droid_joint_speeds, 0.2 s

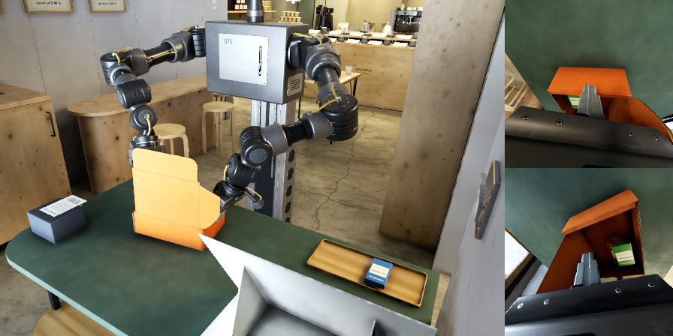R joints 80 13 -95 82 -60 -13 63, 593 -16 151, 22 31 -93, -97 2 -23, 0. L joints 68 38 -90 86 -56 3 44, 533 188 82, 0 -45 -89, 100 -1 1, 0. Torso joints 794. Base. Camera 1262 775 672, -77 -49 -42, -55 84 2

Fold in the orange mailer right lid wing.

[-0.03, 0.34, 0.02, 0.73, -0.10, -0.23, 0.32, 1.00, 0.00, 0.01, 0.00, 0.02, 0.00, -0.02, 0.01, 1.00, -0.003, 0.000, 0.000, 0.00]
